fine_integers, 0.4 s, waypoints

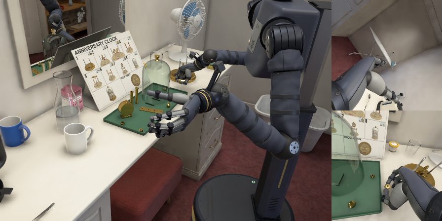R 402 -288 43, 30 30 -91, 68 -73 -1, 5, tips 18 32 106, 18 61 108, 6 43 67, -10 41 61, -22 40 55. L 447 562 380, 97 20 12, 19 -98 10, 96, tips 15 12 123, 21 -106 124, 4 -106 125, -13 -107 122, -28 -104 102. Camera 373 1229 762, 5 -86 -51, -99 -9 5
40195,-28819,4313,-27069,-10652,-5959,542,1751,3187,10628,1796,6108,10768,623,4349,6743,-954,4124,6070,-2151,4049,5475,44711,56186,37951,-20114,-3166,-22901,9600,1502,1198,12309,2112,-10566,12424,397,-10619,12530,-1256,-10690,12154,-2815,-10437,10222

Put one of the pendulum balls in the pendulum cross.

39027,-32257,5915,-29354,-4492,-6522,203,1751,3387,10529,1874,5838,10609,622,4352,6757,-959,4128,6084,-2121,4049,5475,44722,56201,37938,-20116,-3168,-22901,9600,1501,1195,12310,2112,-10563,12425,397,-10616,12531,-1257,-10692,12153,-2816,-10435,10223
